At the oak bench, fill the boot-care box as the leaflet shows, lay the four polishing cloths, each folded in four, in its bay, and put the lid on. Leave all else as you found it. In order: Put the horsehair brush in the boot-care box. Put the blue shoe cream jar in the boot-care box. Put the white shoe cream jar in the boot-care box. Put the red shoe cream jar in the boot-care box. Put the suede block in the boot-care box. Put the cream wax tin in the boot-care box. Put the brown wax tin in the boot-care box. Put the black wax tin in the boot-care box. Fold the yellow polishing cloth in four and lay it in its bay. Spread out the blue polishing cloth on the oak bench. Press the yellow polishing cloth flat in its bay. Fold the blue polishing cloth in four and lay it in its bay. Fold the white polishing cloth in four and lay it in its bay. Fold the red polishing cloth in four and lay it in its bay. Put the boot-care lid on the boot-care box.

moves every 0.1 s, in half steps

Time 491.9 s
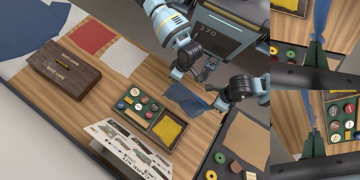C565 R560680343500600500440500420002e522616410 L603686313499600500560501580002e680622309

hold
hold
hold
hold
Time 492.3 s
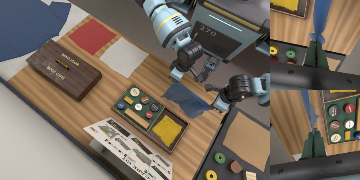C565 R560680343500600500440500420002e522616410 L603686313499600500560501580002e680622309

hold
hold
hold
hold
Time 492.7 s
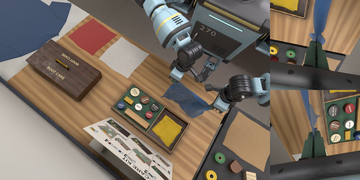C565 R560680343500600500440500420002e522616410 L603686313499600500560501580002e680622309

hold
hold
hold
hold
hold
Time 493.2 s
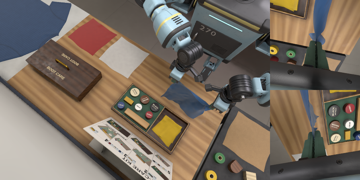C565 R560680343500600500440500420002e522616410 L603686313499600500560501580002e680622309

hold
hold
hold
hold
R504504506 L504508506
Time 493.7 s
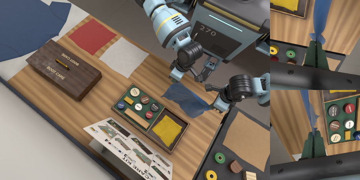C565 R560680343500600500440500420002e522616410 L603686313499600500559501580002e680622309

R509512510 L506514511
R512518516 L510518517
R515518520 L513520521
R518518523 L514520523e511496500
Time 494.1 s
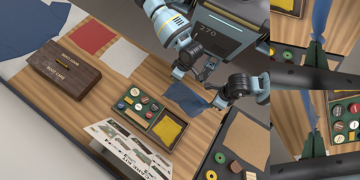C565 R562683346500600500440500420002e522617410 L604690316499600500559501580002e681623309

R518516523e497494507 L515516526
R517512525 L517512527
R518510528 L517512527
R518514528 L517516525
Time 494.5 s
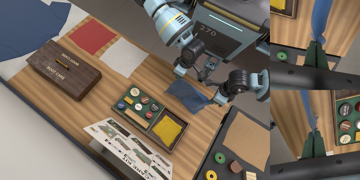C565 R567687352499600500440500420002e521616412 L609694323500600500559501580002e683623309

R517514525 L517516525
R517516525 L516516524
R517518525 L516518524
R516518522 L516518524
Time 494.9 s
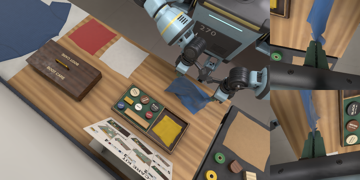C565 R571690358499600500440500420002e520616412 L612697328500600500559501580002e685624309

R515520522501500498500 L516520524
R515520522 L515522522
R515522522e500498500 L514524519
R513524521 L514524519e501508498
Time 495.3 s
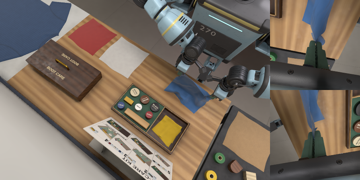C565 R574696362500600500440500420002e520617412 L615702333500600500559500580002e686626308

R514524519 L514524519e501506498
R514524519 L512524518e501506498
R513528521 L512528518e499510497
R512524518 L510526517
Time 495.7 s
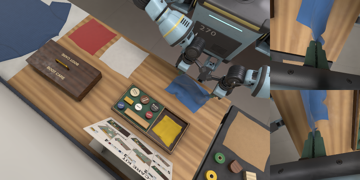C565 R576700366500600500440500420002e520618411 L618707336499600500559501580002e686628308

R512526518 L512528518
R512528518 L512528516
R511526516 L511528516
R511526516 L511528516
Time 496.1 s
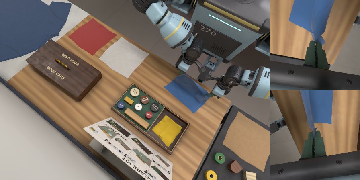C565 R579706370499600500440500420002e521620409 L620713340500600500559500580002e685631307

R511528516 L511528516
R511530516 L509530515
R510530513 L508530512
R510530513 L508530512
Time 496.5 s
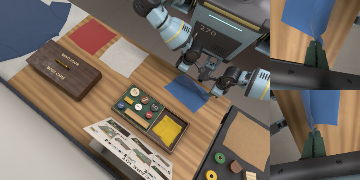C565 R581714373499600500440500420002e521624407 L623721343500600500559500580002e684635306

R508528512 L509530510e492512499
R505524509 L507524510
R504518506 L504516506
R503508503 L501510503
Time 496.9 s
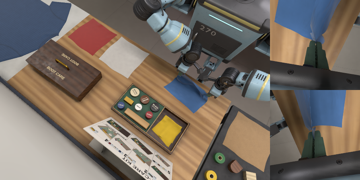C565 R582718375499600500440500420002e522627405 L624725345500600500559500580002e683638306

hold
L500500500
hold
R498500499501500498500
R495504498502502496500 L497502497500502500500
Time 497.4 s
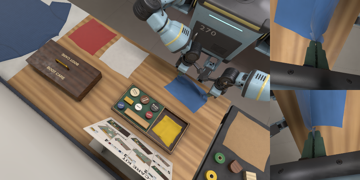C565 R582718375500600501440501420002e522627405 L624726345500600500560500580002e682638306

R492510494504504495500 L492504492500504500500
R487514490506504496500 L489506491500504500500
R484514486509506495500 L485506489500506500500
R484514486510506493500 L483508488500506500500
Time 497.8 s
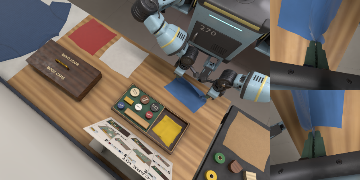C565 R580721373504600505437506422002e520631406 L622727343500600500562500578002e681639306

R484516486508506492500 L485508489500506500500
R485518489508506492500 L485510489500508500500
R485518489509508495500 L485512489500508500500
R485520489509506495500 L487514490499506502500
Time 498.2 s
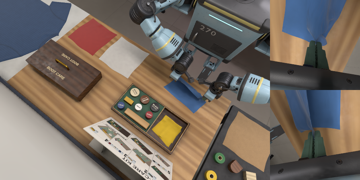C565 R576725370510599512434516427002e518635407 L618729341500600500567500574002e679640306

R487520490508506492500 L487514490497504501500
R488522493508506492500 L489516491497504503500
R490522493508504492500 L489516491497506503500
R490524493508504492500 L489518491497506503500
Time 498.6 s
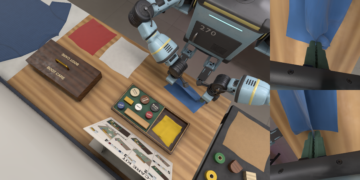C565 R574730368517597517432524430002e517641408 L615733339498600498570503572002e677642306

R490522493508506492500 L488518493497504503500
R489524495508506492500 L490520493496504505500
R491524496508504492500 L490520493496504505500
R491524496508504492500 L490520493497504503500
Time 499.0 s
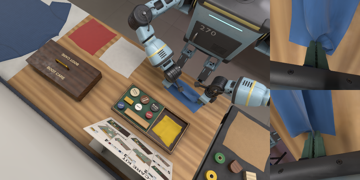C565 R571735367523595522431532435002e516647408 L613737337495600495572507569002e675645306

R492522494507504494500 L490520493497504503500
R492520494506504496500 L492516494497504503500e489504500
R495514496504502495500e502508496 L495512496
Re501502498
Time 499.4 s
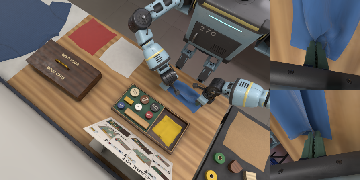C565 R570739366527593526431538438002e516652408 L611740336493600494573509568002e673646306

hold
L500500500
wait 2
R498500499 L497498497503500497500
R496500498 L494498493507500494500
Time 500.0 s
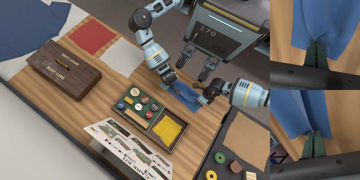C565 R570739366528593525431538438002e516651408 L611740336494600495573508568002e673646306

R496500498 L491496490508500491500
R496500498 L490494489509500489500
R496500498 L490494489512500488500
R496500498 L490496489512500488500
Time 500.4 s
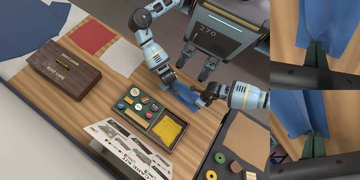C565 R569739365528593525431538438002e516651408 L609739333502600502573497568002e670646307

R497500497 L489498491513500486500
R495500496 L490502489513500486500
R495502496 L491506490515500487500
L491506492515500487500
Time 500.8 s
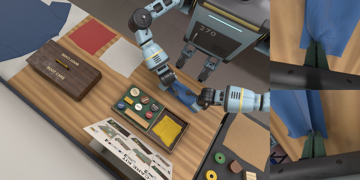C565 R568739365528593525431538438002e516652408 L606740331512598512572483567002e665648308

R498500499 L492504492509500489500
R498500499 L495504496506500492500
L497502497e489500504
Le495496502
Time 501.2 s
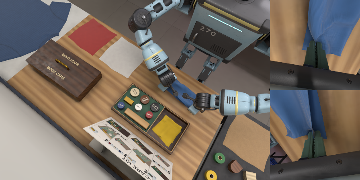C565 R568739365528593525431538438002e516652408 L605740330519597517571474566002e662650309

hold
R500502500
hold
hold
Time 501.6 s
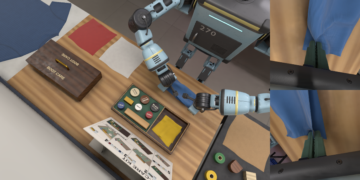C565 R568739364528593525431538438002e516652408 L605740330519597517571475566002e662650309

R502498501499500502500 L504496502498500504500
R503494503 L507492505495500507500
R505492504499500502500 L509490508492500509500
R505490504497500503500 L511488509489500510500
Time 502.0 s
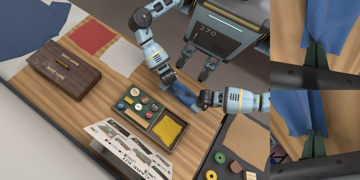C565 R568738365526593525431536437002e516651408 L607739331513598513572482567002e665648308

R505490504497500503500 L511486509488500512500
R505490504497500503500 L510484511488500512500
R505492502497500503500 L512486512488500512500e519476497
R504494502497500503500 L511488509488500512500
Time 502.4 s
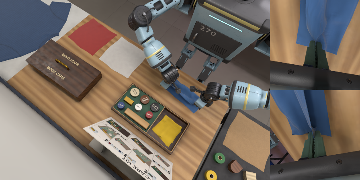C565 R570736366524595522430533436002e516648408 L609735334503600504573495568002e670643307

R502500501500500500500 L508500508488500512500
R501506503503500497500 L505512504489500510500
R500512500506500496500 L504520502492500509500
R496514498504500495500 L500522500492500508500
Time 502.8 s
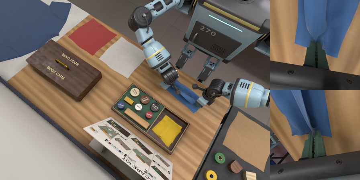C565 R570738366526594524431535437002e516649408 L610738334495600496573506568002e672643306

R496514498503500497500 L498520499496500505500
R496510498503500497500 L498514499497500503500
L500508500
hold
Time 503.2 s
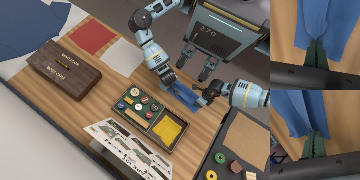C565 R569739366528593526432538438002e516652408 L610741334493600494573509568002e672645306

hold
hold
R500500500500500500526 L500500500500500500526
hold
hold
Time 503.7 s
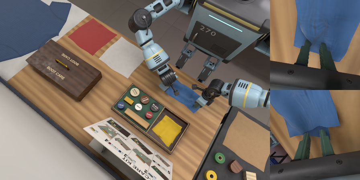C565 R569739366528593526432538438028e516652408 L610741334493600494573509568028e672645306

hold
hold
hold
R499490497497500503500 L500490500
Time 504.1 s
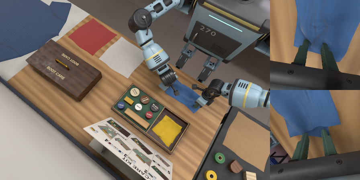C565 R569739366527593526431538438028e516652408 L610740334494600494573509568028e672645306

R495478496493500506500 L502480501503500499503
R493468495492500509503 L502470501504500495500
R492464492492500509504 L501464503505502493500e502472501
R493462490491500511500 L499460502504502495500e501470503
